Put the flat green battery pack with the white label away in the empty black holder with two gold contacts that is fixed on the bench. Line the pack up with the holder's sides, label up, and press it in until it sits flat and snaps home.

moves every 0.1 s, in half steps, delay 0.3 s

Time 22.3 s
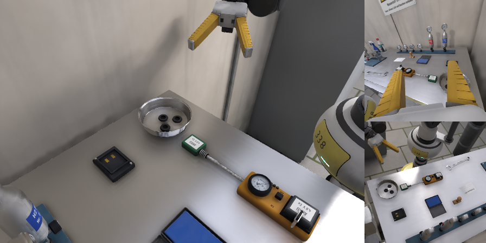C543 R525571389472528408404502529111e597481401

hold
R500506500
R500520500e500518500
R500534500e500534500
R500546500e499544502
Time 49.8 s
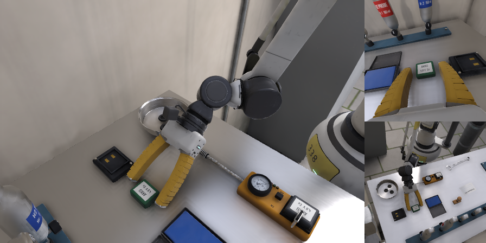C543 R483621322443556440427500568073e575503363

R494496494512500488500
R496496495510500492500
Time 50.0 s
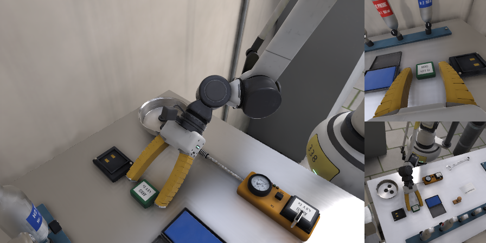C543 R483620322445559441427500568073e576502363

R498496496506500494500
hold
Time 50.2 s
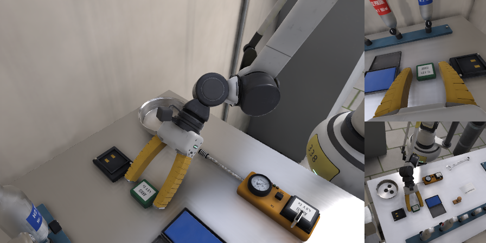C543 R482620321448564444427500568073e578500362

hold
R498500499
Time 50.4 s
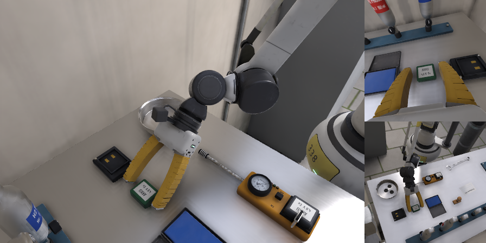C543 R482619320450567445427501568073e579499361

R498500499502500501460
R500500500502500501460
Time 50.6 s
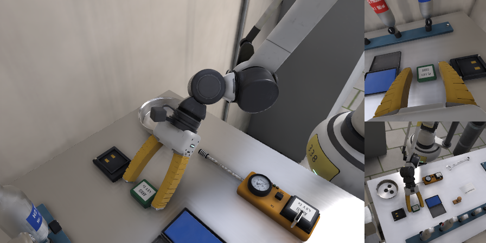C543 R482619320450567445427501568073e580499361

R500500500500500500460
R500500500
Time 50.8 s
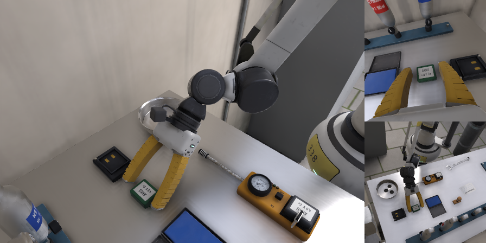C543 R481619320449567446427500568073e580499361

hold
R500500500500500500460
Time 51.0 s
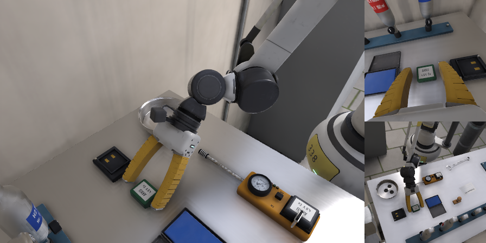C543 R482619320449567446427500568073e580499361

R500500500500500500490
R500500500500500500490
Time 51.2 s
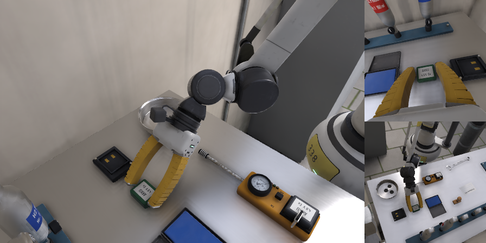C543 R482619320449567446427500568050e580499361

R500500500500500500490
hold
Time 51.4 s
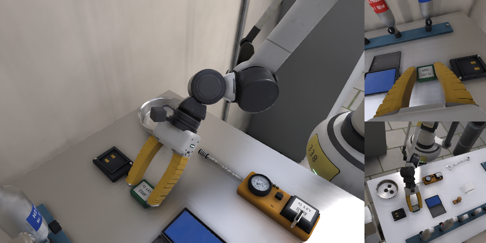C543 R482619320449567446427500568049e580499361

hold
hold
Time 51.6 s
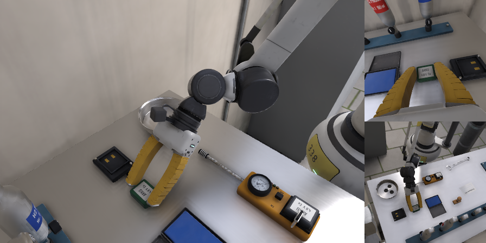C543 R482619320449567446427500568049e580499361

hold
hold
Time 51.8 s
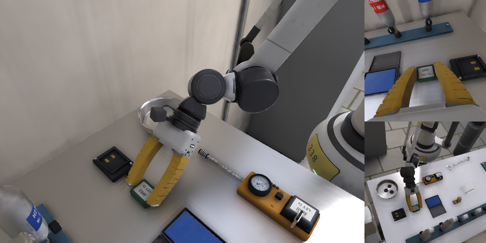C543 R482619320449567446427500568049e580499361

R500482500
R500460500
R497446505499500502500
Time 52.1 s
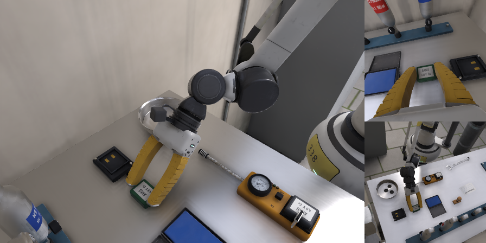C543 R482619320449567446427500568049e580499361

R488444512498500503500
R471458529499500506500
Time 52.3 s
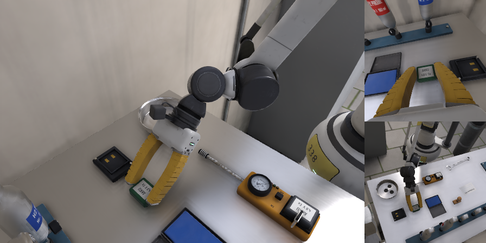C543 R481615321450567446427500568049e583497361

R455474545500500507500
R439490559499500509500
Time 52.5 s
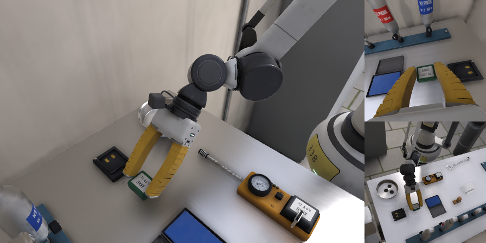C543 R480609322449567446427500568049e587494362

R433498567499500509500
R438506561499502506500
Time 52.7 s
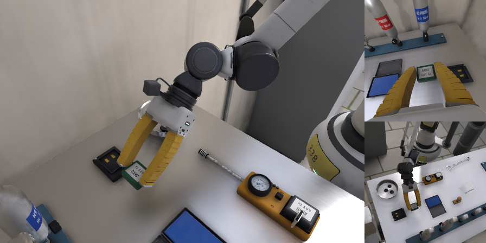C543 R476606326448566446427498568049e587494364

R450510549500502504500
R470514531
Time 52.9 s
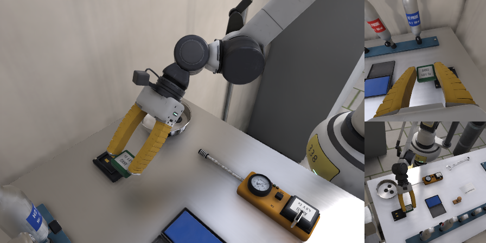C543 R468605334446564445426496568049e583497367

R486518515501500503500
R495514504
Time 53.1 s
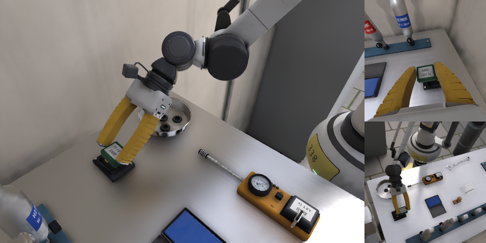C543 R462606339445563445427495568049e579500370

R499508502
R502504501
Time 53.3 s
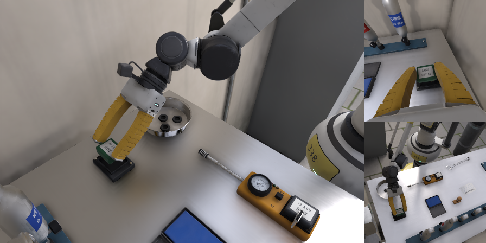C543 R460609341444562445427494568049e577502370

R500502500
R500502500
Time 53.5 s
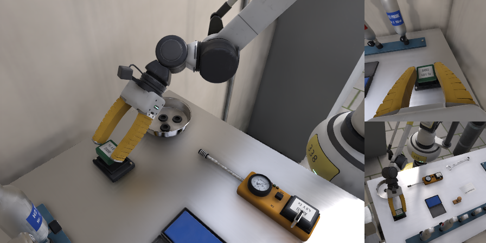C543 R460609341444562445427494568049e576502371

hold
hold
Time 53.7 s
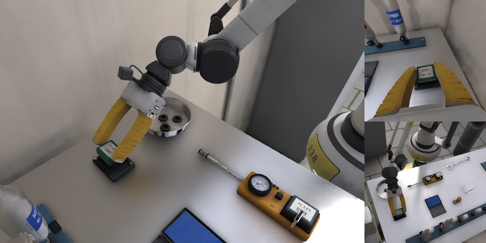C543 R460610341444562445427494568049e576502371

hold
R500506500
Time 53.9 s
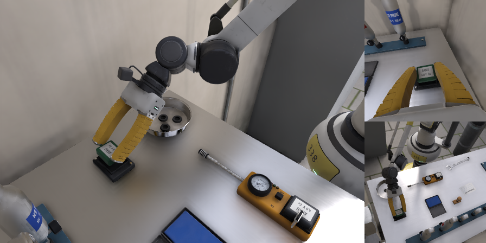C543 R461610341444562445427494568049e576502371

R500512500
R498514499
R500512500501500498500
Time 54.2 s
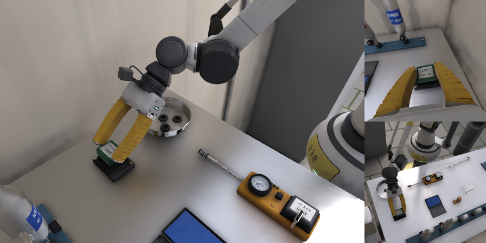C543 R461610341444562445427494568049e576503371

R503510499
R503508499
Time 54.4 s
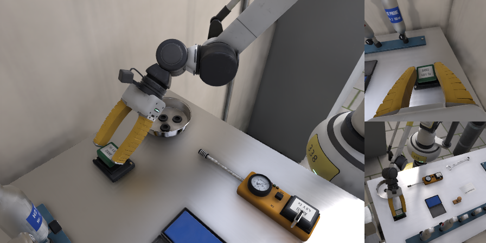C543 R460612341444562445427494568049e575503371

R503504499
R504502500499500497500
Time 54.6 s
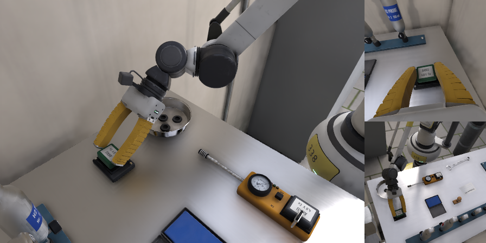C543 R461613341444563445427494568049e574504371

R504504500500500493500
R500504500501500491500
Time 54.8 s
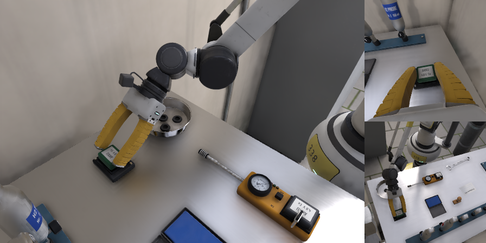C543 R461614341444563446427494568049e574504371

R498506499502500489500
R498506499501500491500
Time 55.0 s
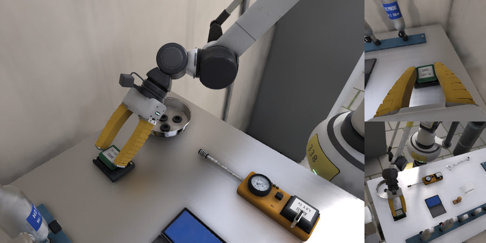C543 R461614341446564445427496568049e574504371

R497508501
R500510500
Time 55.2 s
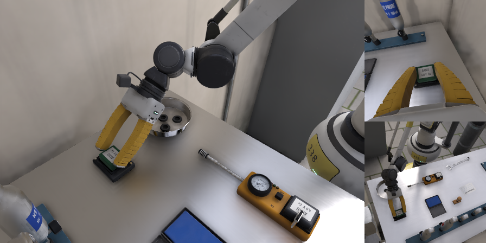C543 R461615341448566446427499568049e574504371

R502516501
R502522504
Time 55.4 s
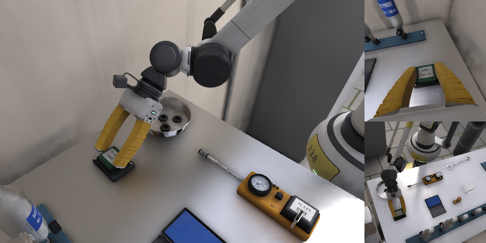C543 R461615341450567446427500568049e573505371

R502526504
R504530505
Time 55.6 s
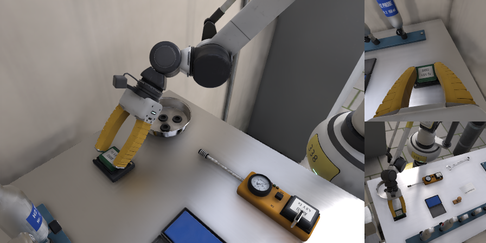C543 R460616341449567446427500568050e573505371

hold
R503522502502500497500
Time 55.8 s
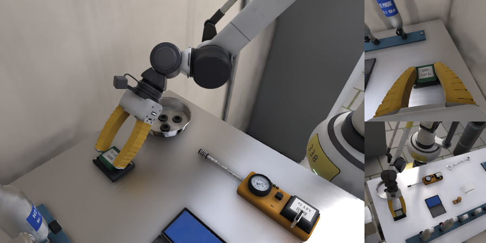C543 R461616341449566445427500568051e572506371

R502520501502500497490
R502520501502500497490
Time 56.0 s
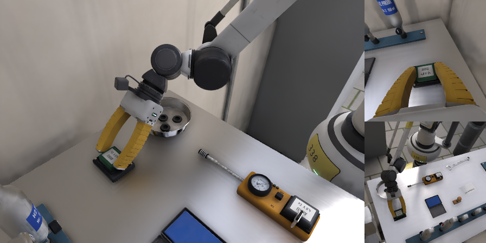C543 R461617342449566445427500568050e572506371

R502520501501500498490
hold
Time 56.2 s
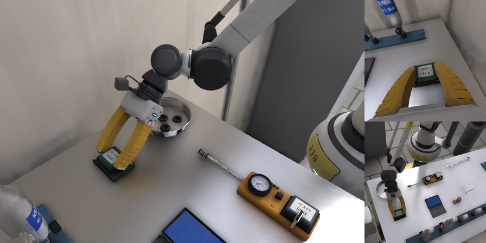C543 R461617342449566445427500568050e572506371

hold
hold
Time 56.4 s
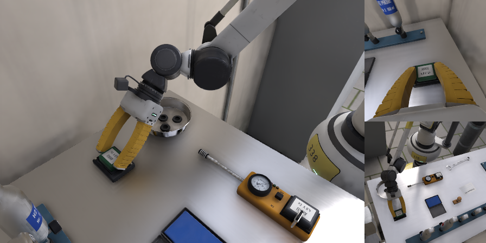C543 R461617342449566445427500568050e572506371

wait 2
R500512500
R499504497
R498500496
R498494496501500498500
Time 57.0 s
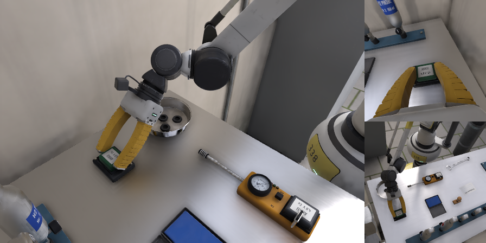C543 R461617342449566445427500568049e572506371

hold
hold
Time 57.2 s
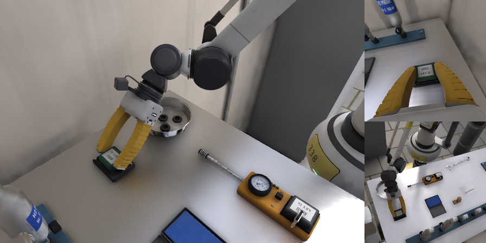C543 R461617342449567446427500568049e572506371

R498494496499500502528
hold
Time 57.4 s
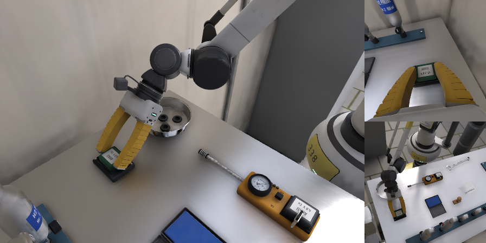C543 R461617342450568446427500568049e573506371

hold
hold
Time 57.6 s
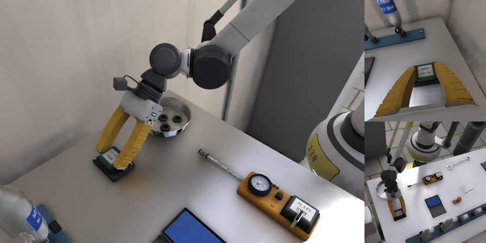C543 R461617342450568446427500568049e572506371

hold
hold
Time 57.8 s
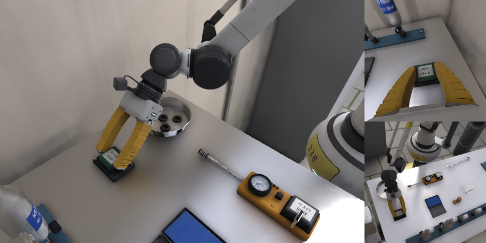C543 R461617342450567446427500568051e572506371

R499498502
R500484500
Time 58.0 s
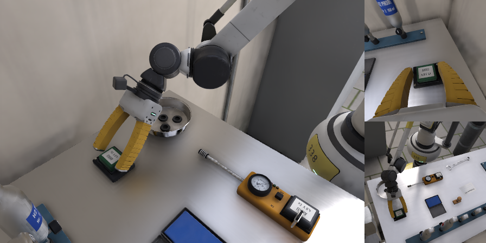C543 R460616341449567446427500568076e573505370

R503468502
R510450511
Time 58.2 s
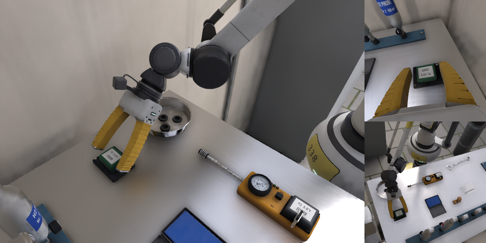C543 R460616341449567446427500568076e573505371

R518438520
R527434530
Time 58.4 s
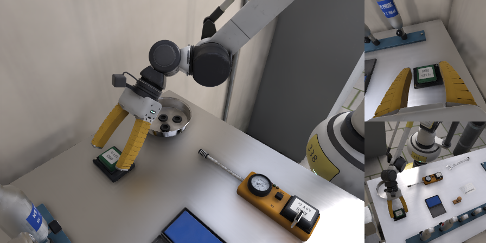C543 R461613341449567446427500568076e575503370

R532440533
R526454527
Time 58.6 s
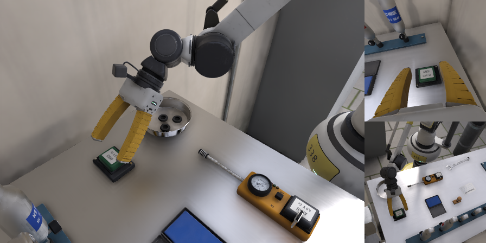C543 R462606344450567446427500568076e580499371

R516472516
R506488506
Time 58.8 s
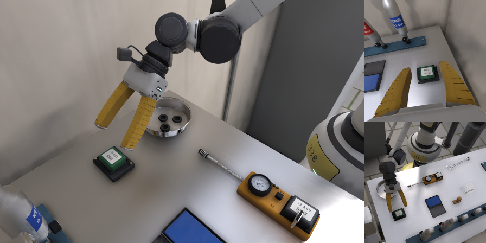C543 R466599347450567446427500568076e586495372

hold
hold
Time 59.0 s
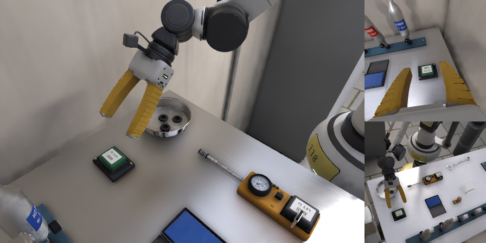C543 R468595349449567446427500568076e589493372

hold
hold
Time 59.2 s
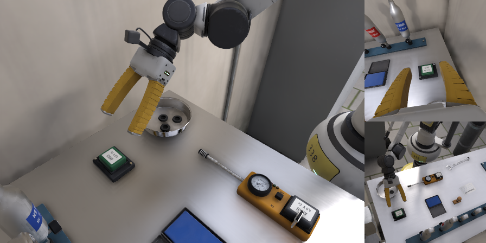C543 R468595349449567446427500568076e589493372

hold
hold
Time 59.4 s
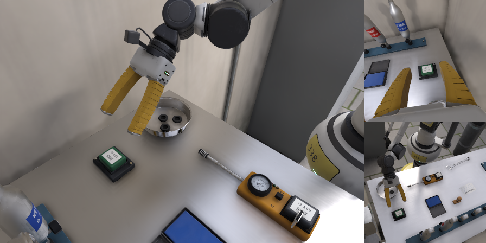C543 R468595349449567446427500568076e589493372

hold
hold
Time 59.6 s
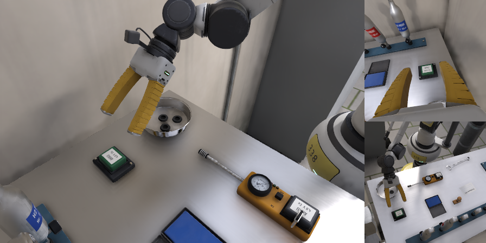C543 R468595349449567446427500568076e589493372

hold
hold
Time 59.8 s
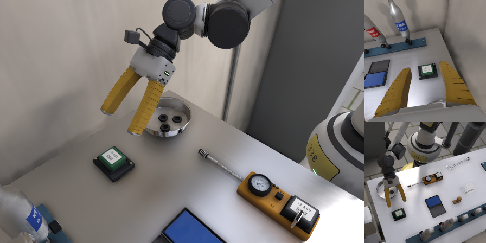C543 R468595349449567446427500568076e589493372

done
